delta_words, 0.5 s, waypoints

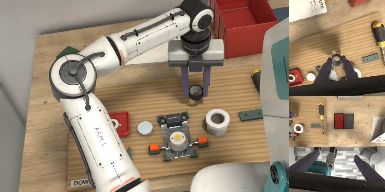R 368 608 493, 0 100 0, 100 0 -6, 128. L 53 795 665, 0 100 0, 100 0 -8, 38. Camera 871, -8 77 64, 99 11 0

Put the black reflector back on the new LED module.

R right 0 tipaway 0 L left 37 up 23 near 89 tipaway 0 close 10
